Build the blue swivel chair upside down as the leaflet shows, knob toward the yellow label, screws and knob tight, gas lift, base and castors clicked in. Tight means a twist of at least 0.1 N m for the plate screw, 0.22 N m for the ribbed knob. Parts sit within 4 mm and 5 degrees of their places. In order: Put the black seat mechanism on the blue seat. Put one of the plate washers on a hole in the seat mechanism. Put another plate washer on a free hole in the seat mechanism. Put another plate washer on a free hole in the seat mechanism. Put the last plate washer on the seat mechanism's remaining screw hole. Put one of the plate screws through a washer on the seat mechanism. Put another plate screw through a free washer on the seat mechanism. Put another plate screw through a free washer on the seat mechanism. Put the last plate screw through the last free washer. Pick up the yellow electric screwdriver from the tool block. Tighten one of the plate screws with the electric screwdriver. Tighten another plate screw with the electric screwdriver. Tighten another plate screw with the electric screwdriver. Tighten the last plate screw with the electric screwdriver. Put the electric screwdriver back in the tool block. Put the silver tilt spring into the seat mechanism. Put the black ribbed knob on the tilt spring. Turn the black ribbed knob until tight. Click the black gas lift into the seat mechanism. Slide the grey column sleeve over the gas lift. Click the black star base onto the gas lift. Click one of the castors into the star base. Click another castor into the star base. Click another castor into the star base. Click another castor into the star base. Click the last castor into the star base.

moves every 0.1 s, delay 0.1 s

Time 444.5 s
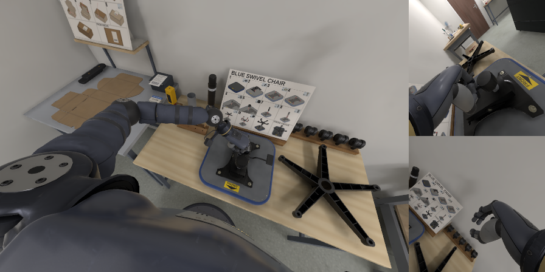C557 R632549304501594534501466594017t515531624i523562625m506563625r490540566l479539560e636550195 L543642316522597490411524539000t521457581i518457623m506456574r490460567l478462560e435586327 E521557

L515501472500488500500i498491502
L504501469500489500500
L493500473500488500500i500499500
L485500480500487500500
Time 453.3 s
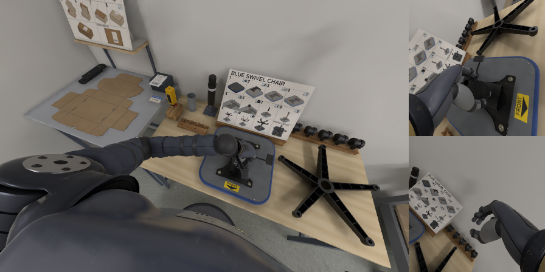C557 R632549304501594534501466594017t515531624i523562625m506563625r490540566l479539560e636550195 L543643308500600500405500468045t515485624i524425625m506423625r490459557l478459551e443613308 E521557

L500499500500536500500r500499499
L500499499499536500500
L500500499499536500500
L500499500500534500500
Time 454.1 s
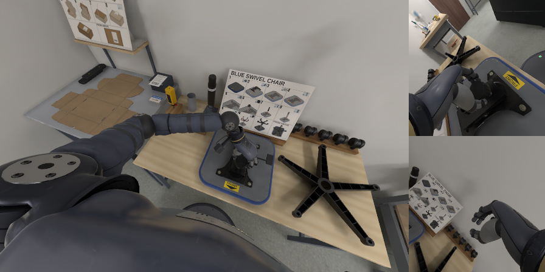C557 R632549304501594534501466594017t515531624i523562625m506563625r490540566l479539560e636550195 L543643308501600500417501555045t516486624i524426625m506424625r490458556l478459551e445598322 E521557

hold
hold
hold
L500499500500506500500
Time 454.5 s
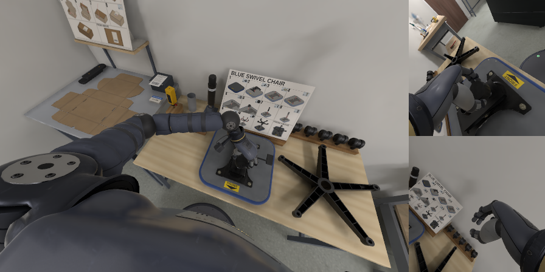C557 R632549304501594534501466594017t515531624i523562625m506563625r490540566l479539560e636550195 L543643308500600500417500556045t516486624i524426625m506424625r489457556l478459551e446598322 E521557

L500499500500514500500
L501500500500522500500
L501499500500528500500
L501499500500530500500
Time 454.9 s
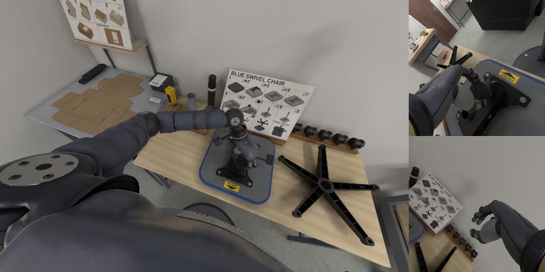C557 R632549304501594534501466594017t515531624i523562625m506563625r490540566l479539560e636550195 L543643308500600500434500575045t516486624i524426625m506424625r489457556l478459551e450597323 E521557

L501499499500530500500
L501499499500525500500
L501499499500518500500
L501499499500509500500
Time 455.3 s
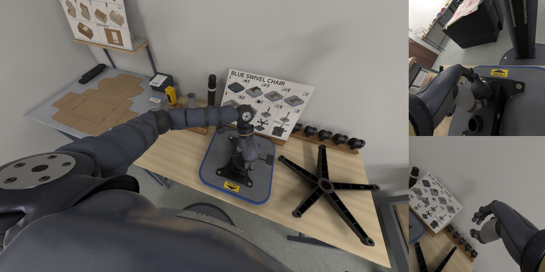C557 R632549304501594534501466594017t515531624i523562625m506563625r490540566l479539560e636550195 L543643308500600500468500595045t516486624i524426625m506425625r489457556l478459551e460594324 E521557

L501499499500503500500
hold
hold
L501499499500506500500
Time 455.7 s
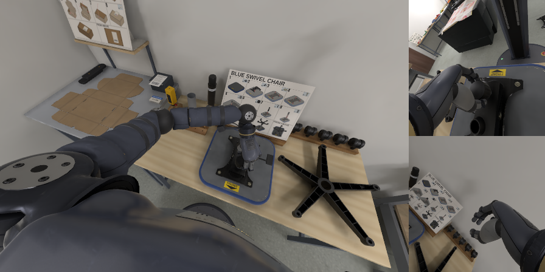C557 R632549304501594534501466594017t515531624i523562625m506563625r490540566l479539560e636550195 L543643308500600500473500596045t516486624i524426625m506425625r489457556l478459551e462593324 E521557

L501499499500514500500
L501499499500522500500t498478496m500509498
L501499499500528500500
L501499499500530500500e529488499
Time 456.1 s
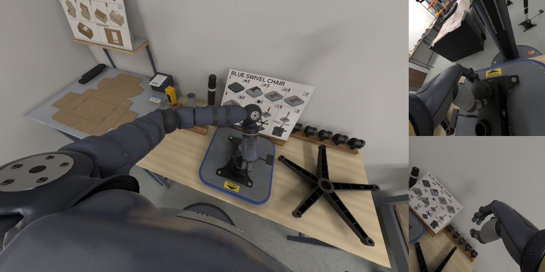C557 R632549304501594534501466594017t515531624i523562625m506563625r490540566l479539560e636550195 L543643308501600500497500600045t516485624i524426625m506425625r489457556l478459551e467592324 E521557

L501499499501530500500
L501499499501525501500
L501499499500518501500
L501499499500510500500
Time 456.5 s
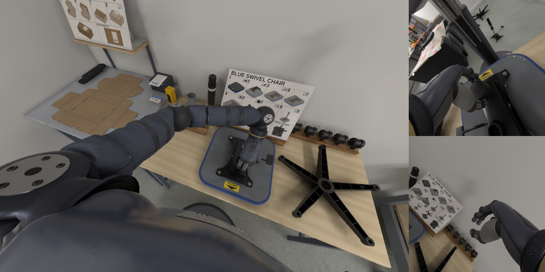C557 R632549304501594534501466594017t515531624i523562625m506563625r490540566l479539560e636550195 L543643308500600500536500593045t516485624i524426625m506425625r489457556l478459551e478587323 E521557

hold
hold
hold
hold
L501499499501505500500
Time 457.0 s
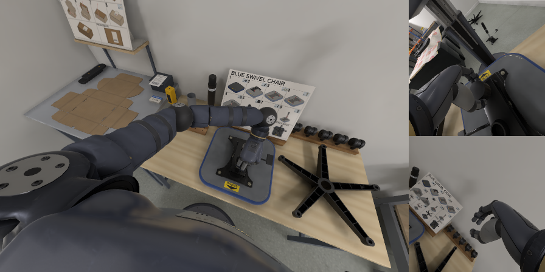C557 R632549304501594534501466594017t515531624i523562625m506563625r490540566l479539560e636550195 L543643308501600499541500591045t516485624i524426625m506425625r489457556l478459551e480587323 E521557

L501499499501512500500t497479496e511490500
L501499499500518500500e516484501
L501499499500522500500
L501499499501521500500
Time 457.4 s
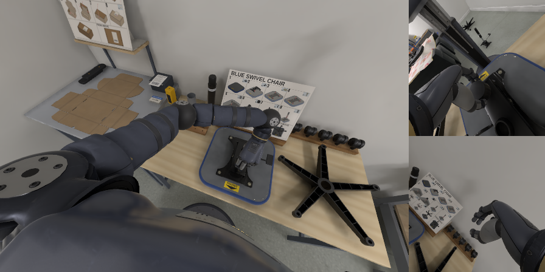C557 R632549304501594534501466594017t515531624i523562625m506563625r490540566l479539560e636550195 L543643308501600500555500584045t516485624i524426625m506425625r489457556l478459551e484583323 E521557

L501499499501516500500
hold
L501499499500503500500
hold
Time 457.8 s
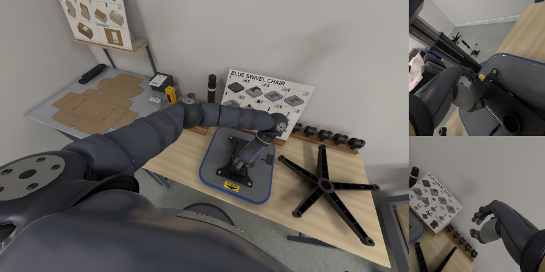C557 R632549304501594534501466594017t515531624i523562625m506563625r490540566l479539560e636550195 L543643308501600500572500569044t516485624i524425625m506425625r489457556l478459551e487581322 E521557

hold
Lt497485497i499508499m500507498
Lt499495500i500503500m500502500
Lt500501500i500499500m500499500
Lt500502500i500498500m500498500
